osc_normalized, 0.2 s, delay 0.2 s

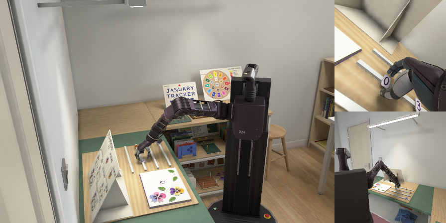R 274 -596 842, 6 1 -100, 50 -87 2, 41, tips 13 13 105, 20 66 106, 5 66 106, -8 34 55, -18 33 50. Base. Camera 1783 -24 1819, -89 -24 -39, -25 97 -3

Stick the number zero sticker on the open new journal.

[0.002, -0.037, -0.036, 0.000, 0.000, 0.000, 0.00, 0.000, 0.000, 0.000, 0.000, 0.000, 0.000, 0.000, 0.000, 0.000, 0.000, 0.000, 0.000, 0.000, 0.000, 0.000, 0.000, 0.000, 0.000]
